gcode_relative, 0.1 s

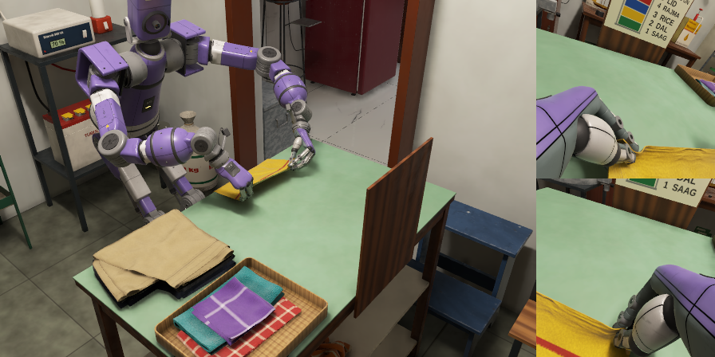R 665 -111 852, -9 34 -94, 100 0 -9, 0, tips 14 38 125, 22 49 125, 5 47 125, -12 47 122. L 666 109 852, -5 -82 -57, -100 1 8, 0, tips 14 -45 125, 22 -51 126, 5 -50 127, -13 -47 121. Base. Camera 1616 -1067 1766, -56 63 -54, 75 66 -2

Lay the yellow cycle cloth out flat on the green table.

T1 G91 G1 X12.0 Y0.1 Z-0.5 A0.0 B0.2 C0.1 S0.0
T2 G91 G1 X11.7 Y0.2 Z-1.0 A0.0 B0.4 C-0.1 S0.4
